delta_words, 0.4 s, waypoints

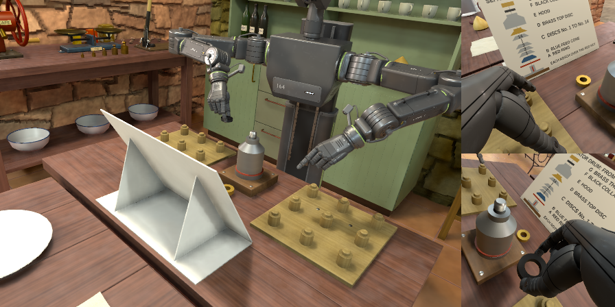R 18 403 1080, 30 95 -5, -21 2 -98, 22, tips 13 16 105, 12 63 106, 5 37 55, -8 36 48, -18 35 44. L 257 426 835, -33 84 42, 79 0 61, 59, tips 13 9 104, 12 -88 104, 5 -37 62, -8 -34 55, -18 -33 50. Base. Camera 1346, 3 45 89, 100 -8 0

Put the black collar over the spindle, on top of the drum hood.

R right 69 up 24 near 86 tipaway 0 close 15t500508499i501491499m500500500r500500500l500500500 L right 0 tipaway 0 close 1t500500500i500500500m500500500r500500500l500500499
